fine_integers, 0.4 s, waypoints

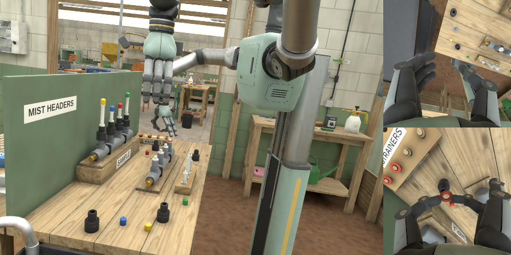R 431 -373 108, 0 1 -100, -74 67 1, 17, tips 0 -20 129, 23 86 142, 0 15 130, -23 90 139. L 494 398 397, -1 0 -100, 0 -100 0, 47, tips 0 33 144, 23 -31 147, 0 -31 147, -23 -31 147. Base. Camera 512 1092 483, -16 -96 -22, -98 14 12
43148,-37275,10781,12693,-28731,-122,1747,0,-1979,12864,2303,8558,14180,0,1538,13043,-2303,8980,13874,49412,39828,39679,-31400,3,124,4659,0,3335,14449,2303,-3093,14657,0,-3093,14657,-2303,-3094,14657,0,0,0

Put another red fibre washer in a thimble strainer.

42605,-27746,12599,14861,-27634,-231,255,0,-1655,12717,2303,8508,14213,0,1117,12787,-2303,8280,14274,49392,39844,39681,-31403,4,118,4682,0,3319,14455,2303,-3171,14597,0,-3171,14597,-2303,-3171,14597,12,1,-1
